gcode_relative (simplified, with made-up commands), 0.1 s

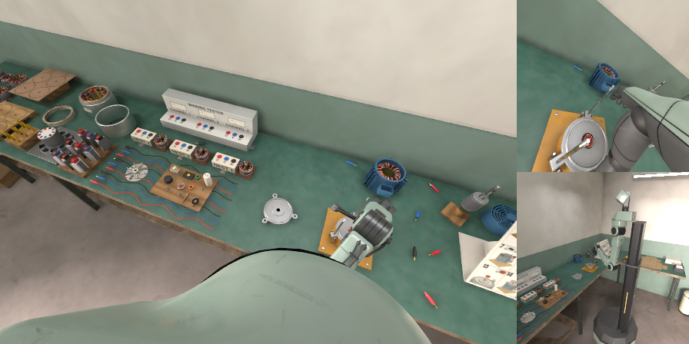R 510 -203 120, 2 1 -100, 87 -49 1, 115, tips 20 -44 126, 27 155 126, 5 156 127, -16 156 122. Base. Head 19 54. Camera 99 24 874, 55 19 -81, 33 -94 0

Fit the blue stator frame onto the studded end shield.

G91 G1 X0.0 Y0.0 Z10.5
